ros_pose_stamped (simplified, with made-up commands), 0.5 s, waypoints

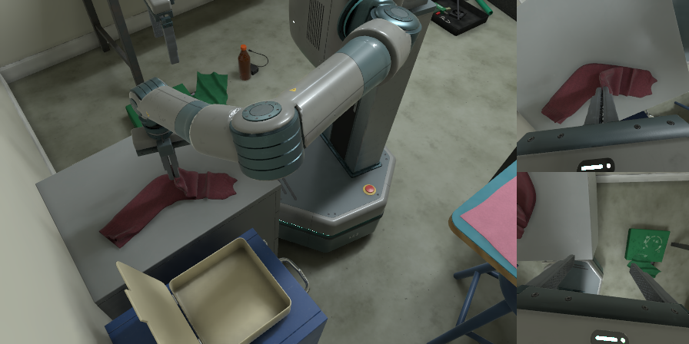R 469 -201 189, 0 0 -100, 4 -100 0, 128. L 579 146 64, 1 0 -100, -99 13 -1, 3. Base. Camera 618 797 893, -23 -55 -81, -91 41 -2
right_pose: {position: {x: 0.4694, y: -0.2012, z: 0.1893}, orientation: {x: 1.000, y: 0.022, z: 0.001, w: 0.000}}
right_gripper: {position: 0.1280}
left_pose: {position: {x: 0.5792, y: 0.1462, z: 0.0638}, orientation: {x: -0.661, y: 0.751, z: -0.004, w: 0.005}}
left_gripper: {position: 0.0031}
base: {forward: 0.0000, left: 0.0000, turn_left: 0.000}

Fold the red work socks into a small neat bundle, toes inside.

right_pose: {position: {x: 0.4694, y: -0.2012, z: 0.1894}, orientation: {x: 1.000, y: 0.022, z: 0.001, w: 0.000}}
left_pose: {position: {x: 0.6420, y: 0.1460, z: 0.0093}, orientation: {x: -0.701, y: 0.713, z: 0.000, w: 0.001}}
left_gripper: {position: 0.0241}
